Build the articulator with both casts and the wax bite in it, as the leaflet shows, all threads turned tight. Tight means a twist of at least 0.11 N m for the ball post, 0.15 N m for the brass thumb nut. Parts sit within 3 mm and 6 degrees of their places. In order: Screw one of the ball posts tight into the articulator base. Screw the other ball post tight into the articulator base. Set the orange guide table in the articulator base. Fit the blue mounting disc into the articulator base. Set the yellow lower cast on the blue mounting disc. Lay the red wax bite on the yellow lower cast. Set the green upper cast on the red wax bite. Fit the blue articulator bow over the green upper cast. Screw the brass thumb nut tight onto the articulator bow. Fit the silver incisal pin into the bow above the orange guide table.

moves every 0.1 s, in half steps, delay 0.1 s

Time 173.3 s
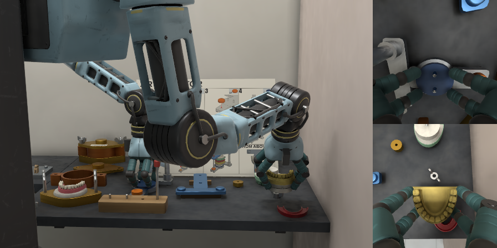C510 R551574510504589545600500491064t519460631i519541631m481529631r481471631e493531432 L469587542500600500481500402036t518526611i519474612m481474612r481526612e408494568

Lt500501500i500501500m500501500r500500501
Lt500501501i500498502m500498502r500502502
Lt500505504i500494505m500494505r500506505
hold
hold
Li500497502m500497502r500503502
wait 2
Li500498501m500498501
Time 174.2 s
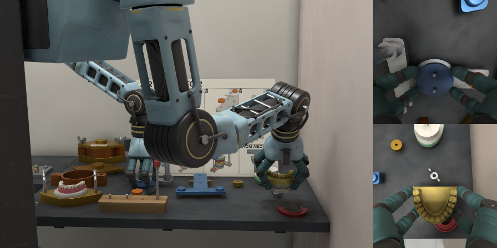C510 R551574510504589545600500491064t519460631i519541631m481529631r481471631e493531432 L469587542500600500481500402046t519531615i519468617m481468617r481531616e408494568

Lr500503502
hold
Lm500498501
hold
L497500500
L497484500
L498464499r500503501
L498444496t500501501i500501499m500501499r500500499
L499432489501498498500
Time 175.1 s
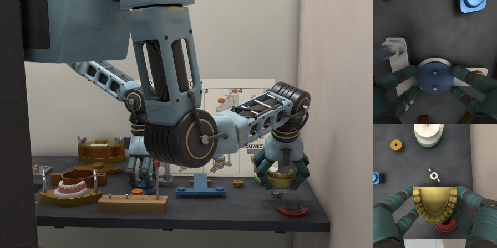C510 R551574510504589545600500491064t519460631i519541631m481529631r481471631e493531432 L469585542500600500481500402048t519531615i519467617m481467618r481533618e408493569

Rm500484497r500515497 L498426465505490497500t500501501m500501499
R496496499 L500420443511482493500t500501500i500500499m500500499
R483488504 L499410442517468488500r500500499
R464476512 L495400465521458484500
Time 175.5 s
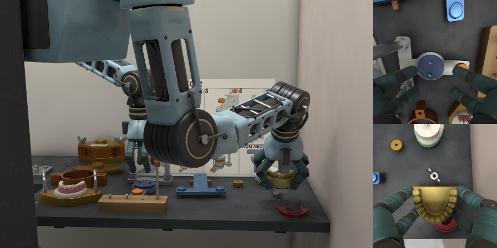C510 R550574510504589545600500491064t519460631i519541631m481529631r481471631e493531432 L469572536503600504487504401048t518532616i519468616m481468616r481532617e407488571

R430464525500502500500 L491400514521454481500i500499500
R400456537 L487406560519456480500
R378450547500504500500 L484414595519458480500
R369446553 L482418610516460480500
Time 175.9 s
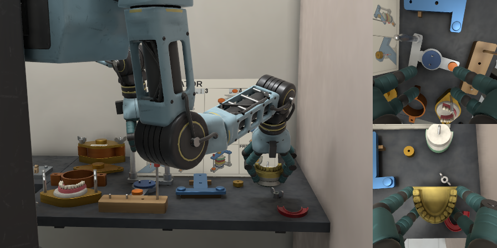C510 R542570514505589545600500490064t519460631i519541631m481529631r481471631e488531433 L468558537510598515509515402049t518533616i519468616m481468616r481532616e403485573

R366444553502504501500 L483420615518460478500
R366442553502504501500e442494520 L484420617516460477500
R366444550500504503500e465494515 L486420615515462476500
R364444552e489498514 L486420615515462476500
